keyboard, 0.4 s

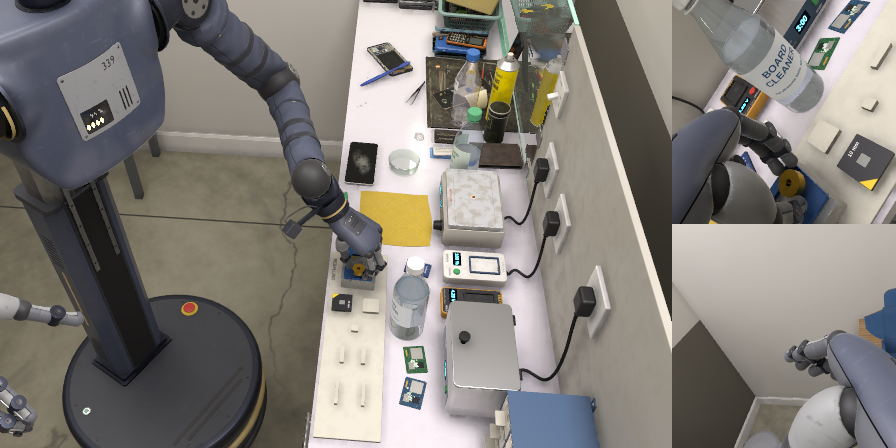R -290 597 351, 83 54 -13, -13 -3 -99, 96, tips 15 -12 123, 21 106 124, 4 106 125, -13 107 122, -28 104 102. L 51 1036 830, 5 100 7, -87 1 50, 26, tips 15 -26 124, 23 -67 125, 7 -68 125, -10 -40 66, -21 -40 59. Base. Camera 1097, 0 74 68, 100 -1 0

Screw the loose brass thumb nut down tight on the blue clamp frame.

L> k3 q47
